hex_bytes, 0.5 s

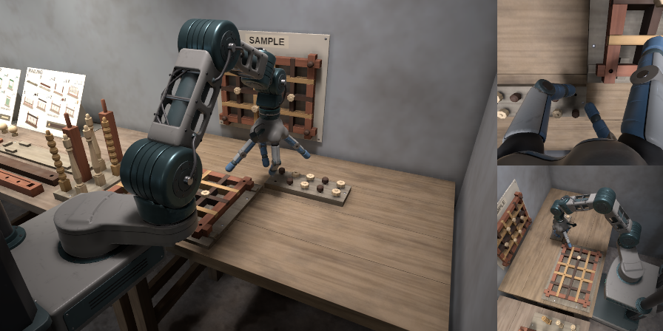R 46 528 947, -1 100 -1, -30 0 95, 31, tips 0 -25 157, 124 0 138, 0 25 157, -124 0 138. Base. Camera 1410, -1 48 87, 100 3 0

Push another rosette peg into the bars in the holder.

401868896800800800CEA800800800800800800800800800800800800800800800
